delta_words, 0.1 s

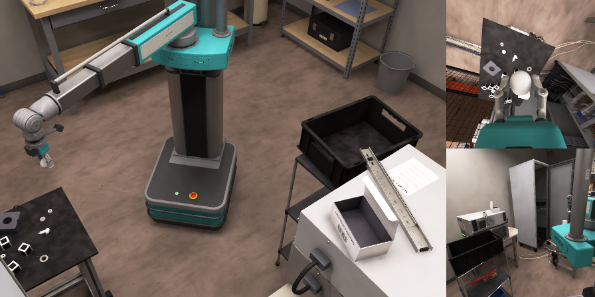R -618 1090 1025, 1 100 0, 85 -1 -53, 34. Camera 1433, 0 70 71, 100 0 0

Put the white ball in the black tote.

R right 40 up 1 away 9 ccw 3 close 3
